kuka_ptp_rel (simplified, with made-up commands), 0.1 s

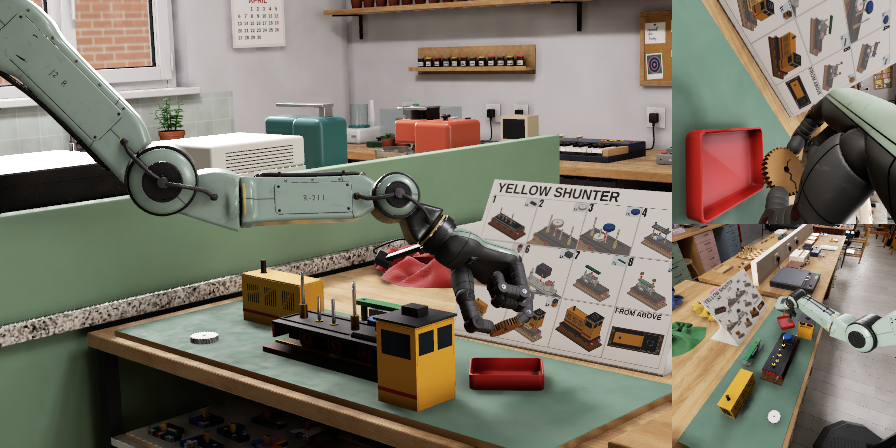R joints 44 34 55 -17 -42 -28, 584 -563 95, -21 -53 -82, 94 -35 -1, 25, tips 22 26 129, 22 86 130, 8 54 76, -13 51 68. Torso joints 787. Camera -829 -1331 532, 78 60 -17, 60 -80 -4

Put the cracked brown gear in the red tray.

PTP_REL {A1 0.00, A2 0.38, A3 -2.00, A4 -0.74, A5 1.51, A6 0.94}
GRIP(9.9)
